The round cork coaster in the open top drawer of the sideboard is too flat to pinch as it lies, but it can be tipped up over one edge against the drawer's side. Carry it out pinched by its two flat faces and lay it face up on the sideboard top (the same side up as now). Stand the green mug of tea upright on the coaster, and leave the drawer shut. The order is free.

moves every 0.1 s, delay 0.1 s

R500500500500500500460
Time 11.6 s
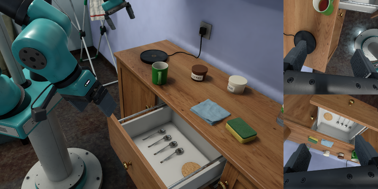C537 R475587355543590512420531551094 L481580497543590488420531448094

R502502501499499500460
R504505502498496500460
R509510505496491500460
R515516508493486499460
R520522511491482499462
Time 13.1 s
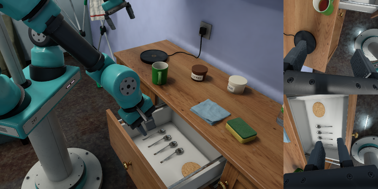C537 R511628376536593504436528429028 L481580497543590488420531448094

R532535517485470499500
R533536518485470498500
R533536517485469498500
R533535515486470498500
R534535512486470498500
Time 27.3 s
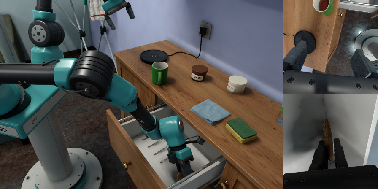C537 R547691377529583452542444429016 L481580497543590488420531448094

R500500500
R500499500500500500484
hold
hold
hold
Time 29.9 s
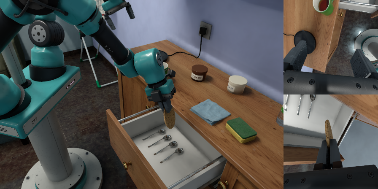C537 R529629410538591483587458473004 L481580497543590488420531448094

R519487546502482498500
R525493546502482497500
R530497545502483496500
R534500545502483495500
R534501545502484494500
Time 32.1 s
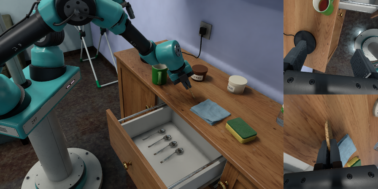C537 R553634450549587509585450516004 L481580497543590488420531448094

R500500500
hold
hold
hold
hold
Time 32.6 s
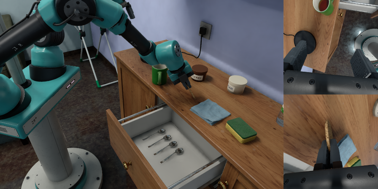C537 R553634450549587509585450516004 L481580497543590488420531448094

hold
R500500500500500500540
R500500500500500500540
R500500500500500500540
R500500500500500500540
hold
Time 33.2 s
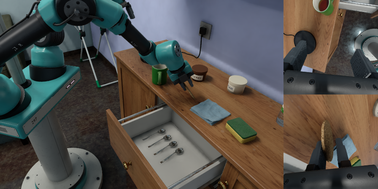C537 R553634450549587509585450516033 L481580497543590488420531448094

hold
hold
hold
hold
hold
R498503499
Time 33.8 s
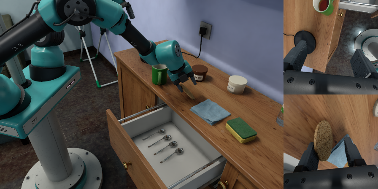C537 R553634450549587509585450516055 L481580497543590488420531448094

R494509499
R491513498
R490515498
R491514498
R491512498
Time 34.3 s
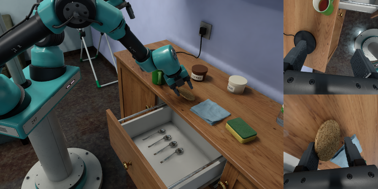C537 R549641450549587509585450516055 L481580497543590488420531448094

R490510498
R490507498
R489505498
R490502498
R492501498
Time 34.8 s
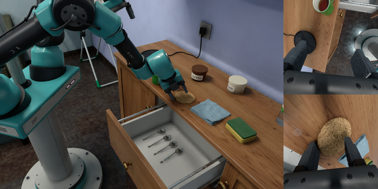C537 R544644449549587509585450516055 L481580497543590488420531448094

hold
hold
R500500501
hold
R498499500
R495496498
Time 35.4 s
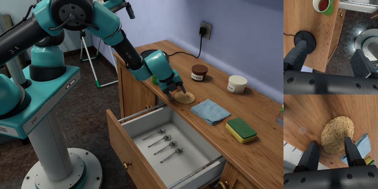C537 R543644448549587509585450516055 L481580497543590488420531448094

R490492495501499501500 L500500500500501500500
R482488493505497504500 L502501500502503499500
R474487489508496506500 L504503500504505497500
R467491482509496507500 L506505500505509495500
R461497476510498507500 L507506500507512493500
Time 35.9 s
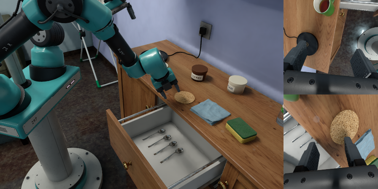C537 R531639443542589520588455516055 L482581497545588489418537457094

R456501472510499507500 L508507500508514493500
R456503471510500507500 L508507500508514493500
R461504475509501505500 L507506500507512494500
R465505477508502504500 L507505500507511495500
R465505477508503503500 L507506500507511495500
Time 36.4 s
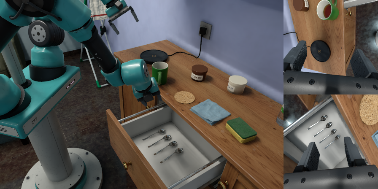C537 R512639430533588535592462509055 L486584497552584489415550481094

R460504472509504502500 L508507500507513494500
R456504469509505502500 L508507500508514493500
R456504468508506501500 L509507499508515493500
R456504468508508500500 L509507499508515494500
R456504468507509500500 L509508500508515494500
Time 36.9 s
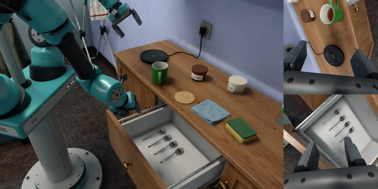C537 R490641414534582546593464495055 L491588496559580486421560511094

R458506468506510499500 L509508499508515494500
R461508469504511499500 L509508499509516494500
R467516472503510499500 L508507499509516494500
R478529479502509499500 L508507499508515494500
R490541486500508500500 L509508499507515495500
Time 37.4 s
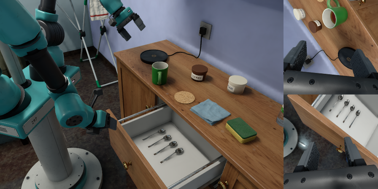C537 R469649397546576545589463472055 L496593496563575480438564545094

R498548491499508500500 L509508499507516495500
R504546496497506498500 L508508499508516495500
R508540500494504497500 L508508499508516495500
R510530503493503496500 L509508499507516495500
R509518503495502496500 L508508499507516495500
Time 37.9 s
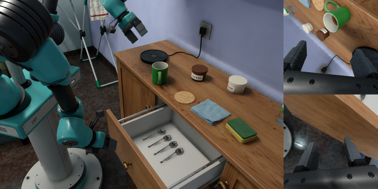C537 R471671395552577536584459466055 L500597496563573472459561568094

R506509502497501498500 L506507499506513496500
R503503502498500499500
hold
L500500500500500500500
hold
R501500500 L502501500502503499500
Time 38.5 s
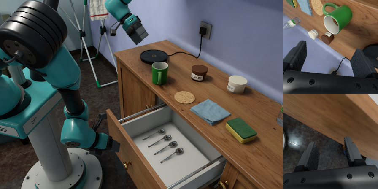C537 R473674396555577533583454467055 L502599495562572468473558577094

R502500501 L505504499505509497500
R505500503 L507508499506515496500
R509500505 L508509499507517496500
R514500508 L508508499507516496500
R520500512 L508508499507516496500
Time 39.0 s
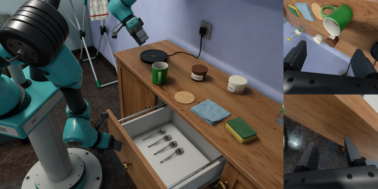C537 R475674397555577533583454467055 L505602495559572462491552585094

R528500517 L507508499507516496500
R535500521 L507509499508516496500
R540500524 L508509499508517496500
R542500525 L508508499507517496500
R543500525 L507509500507517496500
